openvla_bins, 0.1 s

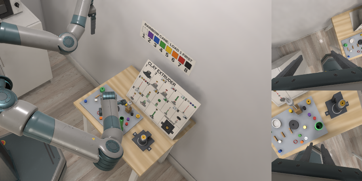R -165 189 1475, -13 58 81, 19 81 -55, 36. L -300 -409 1625, -14 57 81, 51 74 -43, 128. Base. Camera 1434, 13 -57 -81

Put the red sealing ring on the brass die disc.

118 120 141 129 127 127 72 128 128 128 128 128 128 255 128 128 128
